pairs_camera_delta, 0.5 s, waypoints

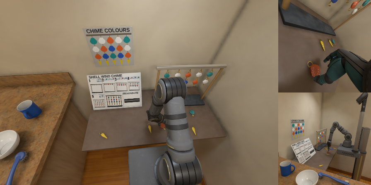R 182 233 831, 5 73 68, 90 -32 28, 33, tips 12 8 104, 12 70 105, 6 37 62. Base. Head -7 49. Camera 820, 0 -66 -75

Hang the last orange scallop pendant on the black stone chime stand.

position x=+0 y=+21 z=+21 rotation rx=+0.1 ry=-0.2 rz=+0.1 grip=-1 thumb thumb_x=+0 thumb_y=+0 thumb_z=+0 index index_x=+0 index_y=+0 index_z=+0 middle middle_x=+0 middle_y=+0 middle_z=+0 | base forward=+0 left=+0 turn_left=+0.0
